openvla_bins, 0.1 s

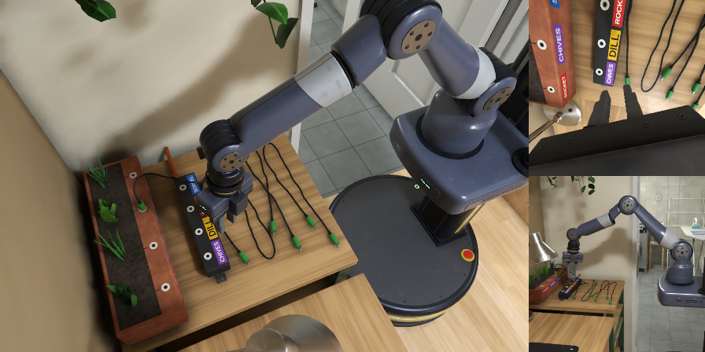R -80 95 858, -6 65 76, 65 -55 53, 24. Base. Camera 906, 0 -56 -83

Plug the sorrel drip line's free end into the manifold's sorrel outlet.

133 137 137 119 143 125 56 128 128 128
